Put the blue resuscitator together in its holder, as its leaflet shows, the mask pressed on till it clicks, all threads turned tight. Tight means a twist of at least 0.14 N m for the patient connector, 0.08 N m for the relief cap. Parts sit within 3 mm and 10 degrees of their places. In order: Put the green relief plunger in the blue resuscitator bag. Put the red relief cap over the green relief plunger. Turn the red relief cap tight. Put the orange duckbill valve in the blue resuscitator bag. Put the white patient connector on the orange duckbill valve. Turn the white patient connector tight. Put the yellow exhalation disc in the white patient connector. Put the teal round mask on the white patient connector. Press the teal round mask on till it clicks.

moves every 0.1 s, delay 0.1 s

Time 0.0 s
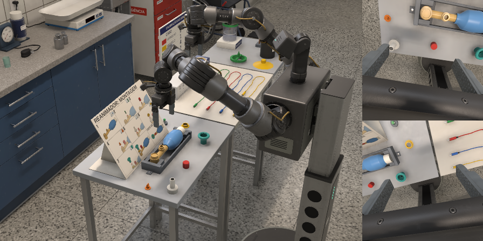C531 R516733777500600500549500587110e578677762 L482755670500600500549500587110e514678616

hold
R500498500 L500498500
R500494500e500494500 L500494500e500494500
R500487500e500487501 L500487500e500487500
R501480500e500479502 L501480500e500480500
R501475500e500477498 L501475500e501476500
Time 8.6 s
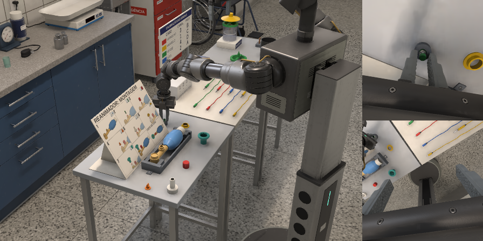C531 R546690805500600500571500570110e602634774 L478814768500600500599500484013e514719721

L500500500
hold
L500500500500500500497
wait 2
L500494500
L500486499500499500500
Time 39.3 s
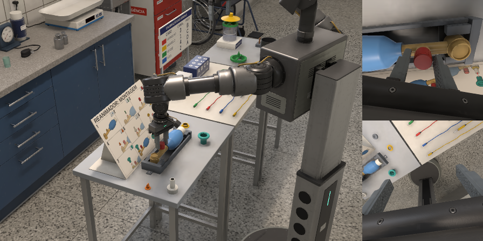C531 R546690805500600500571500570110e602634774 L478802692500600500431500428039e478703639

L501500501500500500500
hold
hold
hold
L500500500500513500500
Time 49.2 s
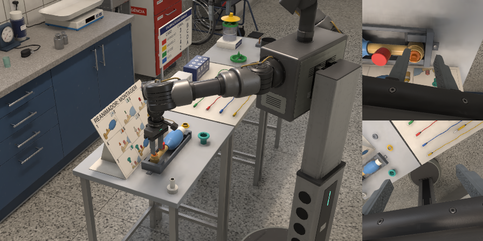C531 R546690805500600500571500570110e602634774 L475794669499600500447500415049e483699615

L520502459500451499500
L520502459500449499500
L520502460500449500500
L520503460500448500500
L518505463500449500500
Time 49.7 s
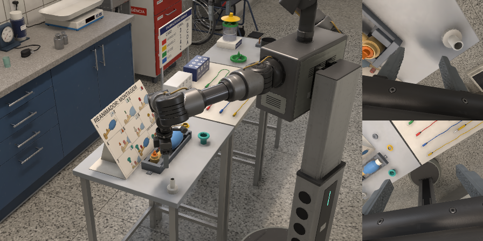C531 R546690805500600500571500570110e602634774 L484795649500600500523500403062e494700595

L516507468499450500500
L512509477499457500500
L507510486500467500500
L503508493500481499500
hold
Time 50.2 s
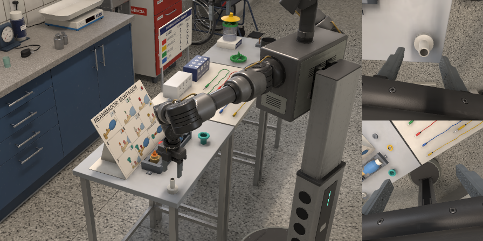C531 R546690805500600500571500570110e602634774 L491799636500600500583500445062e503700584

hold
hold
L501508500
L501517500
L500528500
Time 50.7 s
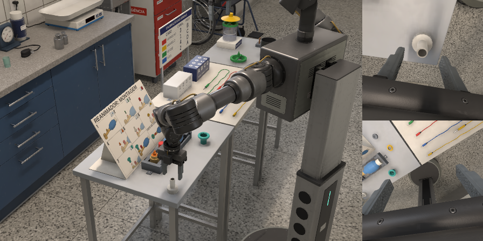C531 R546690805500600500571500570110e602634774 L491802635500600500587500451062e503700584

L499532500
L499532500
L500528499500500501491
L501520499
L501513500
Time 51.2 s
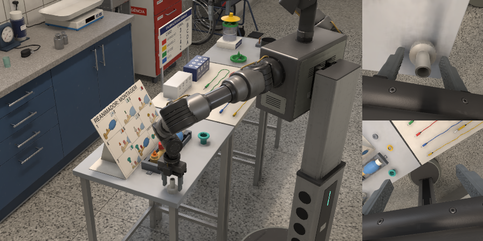C531 R546690805500600500571500570110e602634774 L491816635500600499587500451060e498703590

L501506500
L500503500
hold
L500500500500500500488
hold
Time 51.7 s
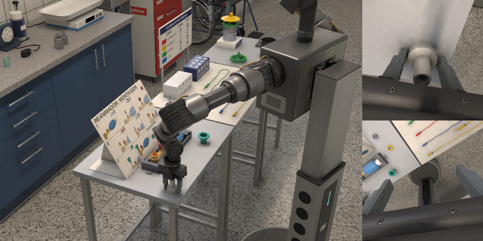C531 R546690805500600500571500570110e602634774 L491819634500600500587500451047e497705592

hold
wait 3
L499493502
L498486504500498500500
L494479513500489500500
L490477522500478500500
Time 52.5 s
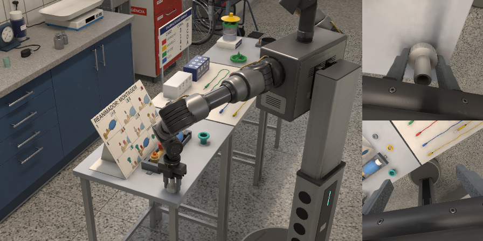C531 R546690805500600500571500570110e602634774 L491816635500600500587500452046e497704591

L484473535500464500500
L480470543500453500500
L477467548500447500500e478496533
L477467549500446500500e478493535
L477466548500446500500e478490539
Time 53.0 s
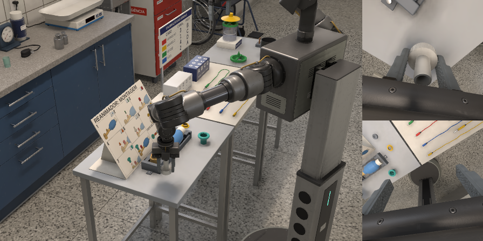C531 R546690805500600500571500570110e602634774 L483803651500600500599500510046e492703599

L478468548500446500500e480492540
L479474545500446500500
L482486540500448499500
L487501528500455500500
L493513516500465500500
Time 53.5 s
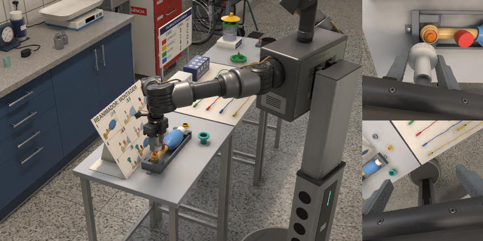C531 R546690805500600500571500570110e602635773 L473790673500600500555500584046e482700618

L497513505500480501500
L499506501501492500500
hold
L501500500
hold
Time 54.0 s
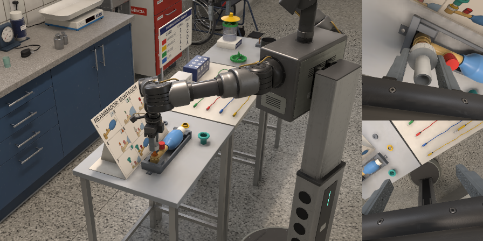C531 R546690805500600500571500570110e602635773 L470793677500600500525500597046e481702622

hold
hold
hold
hold
L501503500500498500500
L502507499500497500500
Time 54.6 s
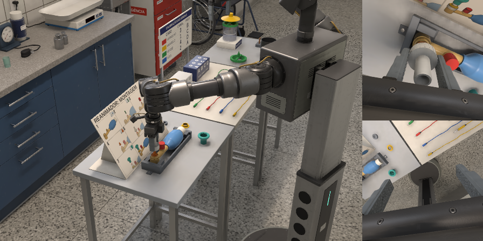C531 R546690805500600500571500570110e602635773 L471794677500600500525500597046e481702622

L502510499500496500500
L501510499500496500500
L500511500500495500500
L500513500500495500500
L501514500500496500500
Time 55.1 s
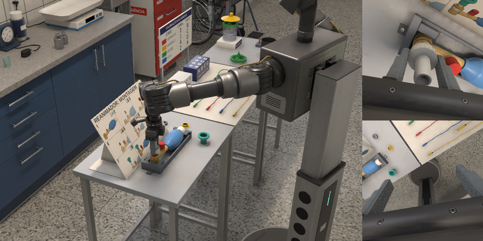C531 R546690805500600500571500570110e602635773 L471798677500600500519500598046e481704623

L501512500500496501500
L500509500
L500506500
L500505500
hold
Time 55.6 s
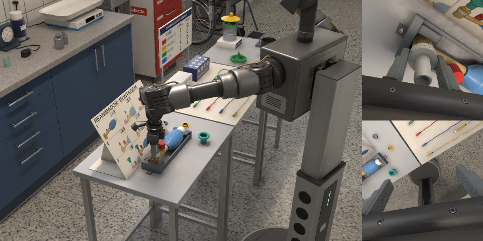C531 R547690805500600500571500570110e602634773 L471802677499600500514500599046e481707624

hold
hold
hold
L500501500500524500500e499495502
L500501500500549500500
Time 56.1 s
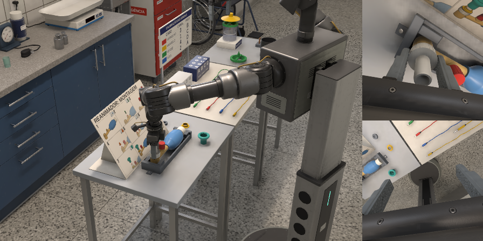C531 R546690805500600500571500570110e602635773 L471803677500600500515500599046e481707624

L499501500500565500500
L500501501500567500500
L500501501500568500500e498494505
L500501501500568500500
L500501501500568500500
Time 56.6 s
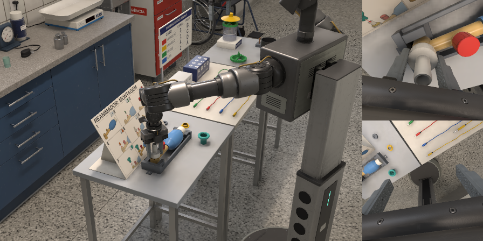C531 R546690805500600500571500570110e602634774 L471803677500600500593500536046e481705625

L500501501500567500500
L500501501500567500500
L500501501500567500500e498494506
L501501501500567500500
L501501501500567500500
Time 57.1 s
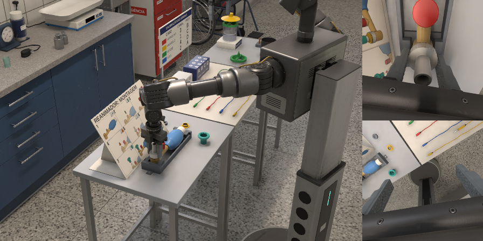C531 R546690805500600500571500570110e602635773 L471803677500600500574500433046e480703626

L501501501500567500500
L501501501500567500500
L501501501500567501500e499494504
L501501501500567500500
L501501501500567500500
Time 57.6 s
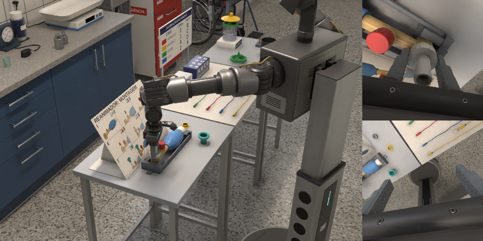C531 R546690805500600500571500570110e602634774 L471804677500600500472500404046e480700627

L501501500500567500500e500502500
L501501500500567500500
L501501500500566500500
L501501500500567500500e500501501
L500501500500567500500
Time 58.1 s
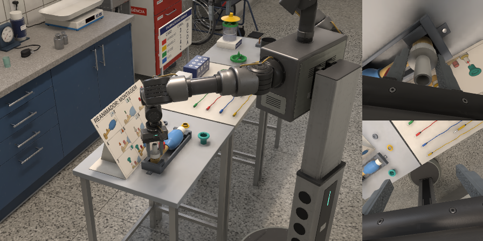C531 R546690805500600500571500570110e602635773 L471804677500600500402500482046e480699628

L500501500500567500500
L500501500500567500500
L500501500500567500500
L500501500500563500500
L500500500500543500500
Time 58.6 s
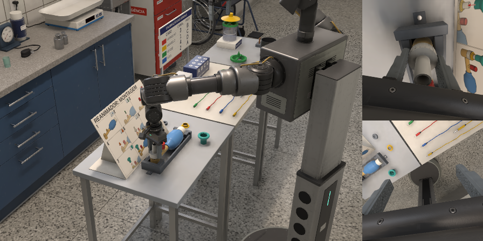C531 R546690805500600500571500570110e602634774 L471804677500600500439500580046e479699628

L500500500500519500500
L500500500500504500500
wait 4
L500500499
hold
hold
hold
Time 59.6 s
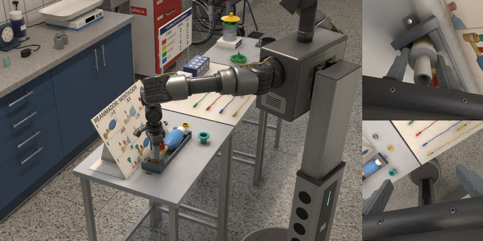C531 R546690805500600500571500570110e602634774 L471804677500600500463500593046e479698628

L500500500500500500510
hold
hold
hold
L500500500500487500500
L500500500500463500500e500501499
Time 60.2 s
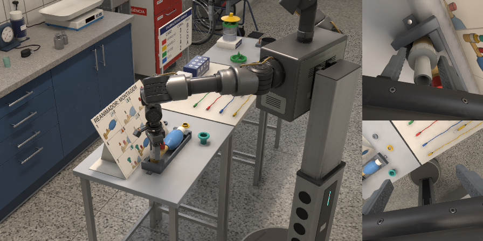C531 R546690805500600500571500570110e602634774 L471804677500600500463500593056e479698628

L500500500500443500500
L500499500500434500500
L500500500500433500500
L500500500500433500500e501504497
L500500500500433500500
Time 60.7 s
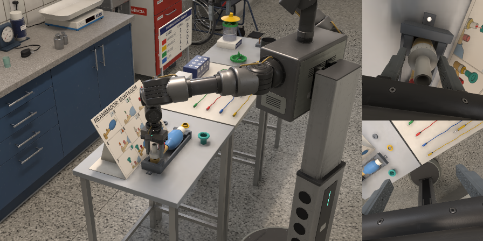C531 R546690805500600500571500570110e602635774 L471804677500600500406500533056e480700627

L500499500500433500500
L501500500500433500500
L501500500500433500500e500503499
L500500500500433500500
L500499500500433500500
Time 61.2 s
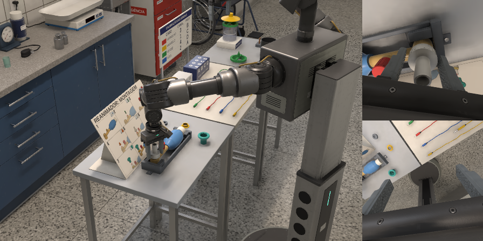C531 R546690805500600500571500570110e602634774 L471804677500600500428500431056e480703626

L500499500500433500500
L500500500499433500500
L500500500499433500500e500503501
L500500501500433500500
L501500500500433500500
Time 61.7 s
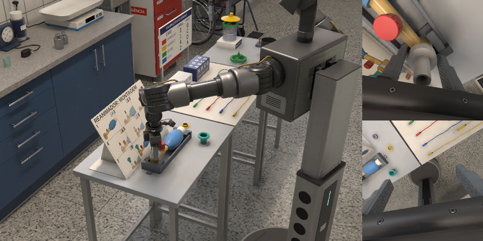C531 R546690805500600500571500570110e602634774 L471804677500600500531500405056e481705625

L501500500500432500500
L500499500500432500500
L500499500500433500500e500502500
L500500500500433500500
L501500501500433500500
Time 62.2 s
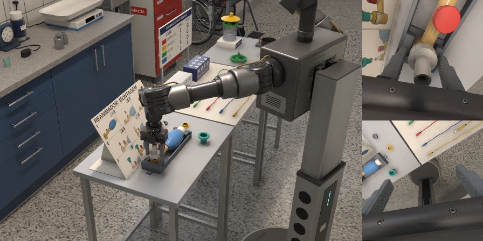C531 R546690805500600500571500570110e602634774 L471804677500600500599500486056e481707624

L501500500500433500500
L500500500500433500500e501503498
L500500500500433500500
L500500500500433500500
L500500500500446500485
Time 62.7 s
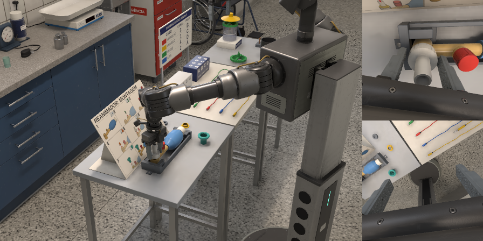C531 R546690805500600500571500570110e602634774 L471804677500600500556500583056e481709623

L500500500500469500500
hold
hold
hold
hold
L501499500500514500500
